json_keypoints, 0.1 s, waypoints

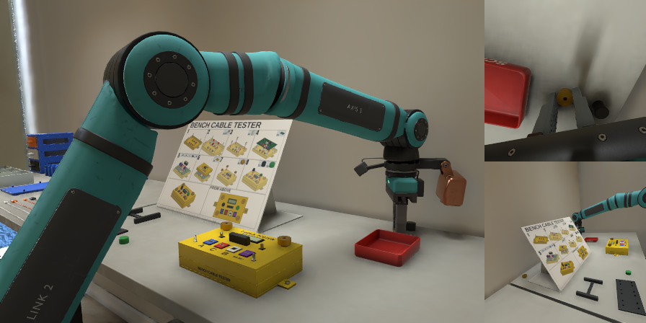R 913 -94 17, 0 0 -100, 79 61 0, 23. Camera 160 -493 281, 61 78 -13, 79 -62 -3
{"arm": {"points": [913.0, -94.4, 137.0, 896.2, -107.2, 17.0, 930.2, -80.9, 17.1]}}

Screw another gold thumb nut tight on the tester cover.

{"arm": {"points": [912.8, -94.4, 167.0, 899.2, -104.8, 47.0, 927.0, -83.4, 47.1]}}
